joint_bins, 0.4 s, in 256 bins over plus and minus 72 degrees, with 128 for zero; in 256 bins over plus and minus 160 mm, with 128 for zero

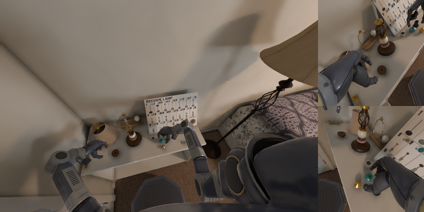R joints 24 5 -16 72 45 -70 -53, 407 -116 60, -24 29 -93, 77 64 0, 34, tips 15 13 125, 15 81 126, 6 44 74, -10 40 66, -22 39 60. L joints -3 -1 39 95 38 -85 -57, 383 271 142, -8 -19 -98, -91 42 0, 26, tips 15 -18 124, 15 -76 126, 6 -44 74, -10 -40 66, -21 -39 60. Torso joints 715. Base. Camera 107 -17 832, 62 -15 -77, -23 -97 0

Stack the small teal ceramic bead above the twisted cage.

127 130 127 123 129 131 127 90 128 128 128 128 128 128 128 128 128 128 128 128 128 128 128 128 128 128 128 128 128 128 70 128 128 128 128 128 128 128 128 128 128 128 128 128 128 128 128 128 128 128
